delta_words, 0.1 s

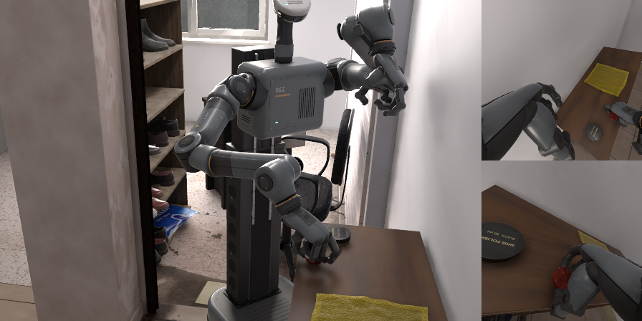R 177 654 1005, 2 100 0, 79 -2 -61, 22, tips 17 20 107, 26 72 108, 6 45 63, -14 43 56. L 327 333 1167, -39 92 -6, -73 -26 63, 28, tips 17 -14 108, 27 -78 109, 6 -40 97, -13 -40 67. Camera 1631, 0 37 93, 100 -1 0

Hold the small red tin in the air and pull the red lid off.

R right 2 up 29 away 4 tipright 1 close 15t504519494i499481492m500500500r500500500 L right 1 up 3 tipaway 0 open 1t500501500i501500500m500500505r500500499
